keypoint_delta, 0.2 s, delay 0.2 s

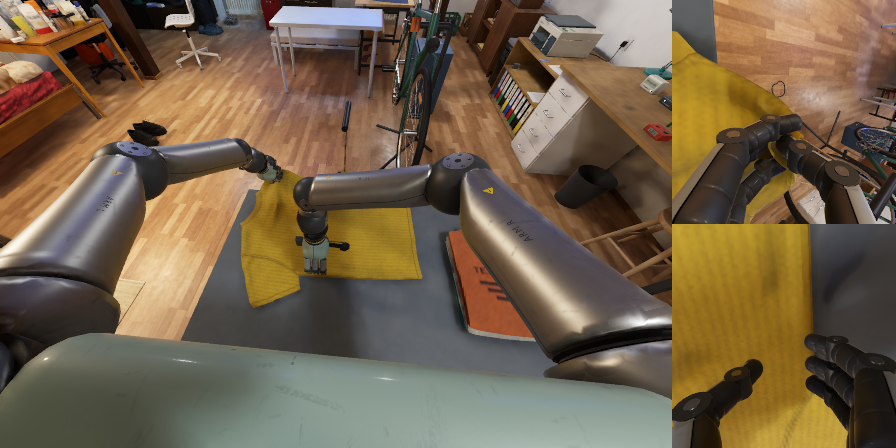R -56 683 330, 0 100 0, -9 0 -100, 39, tips 0 -29 144, 23 28 146, 0 28 146, -23 28 146. L -249 655 715, 6 79 62, 8 -62 78, 0, tips 0 1 144, 23 6 142, 0 -15 149, -23 0 145. Base. Head 5 55. Camera 734, 0 82 57, 100 0 0

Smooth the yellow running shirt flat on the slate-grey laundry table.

R501503501501501504500501495t500500500i500501500m500501500r500500500 L500500500t500484490i500500500m500518493r500505497 B500500500
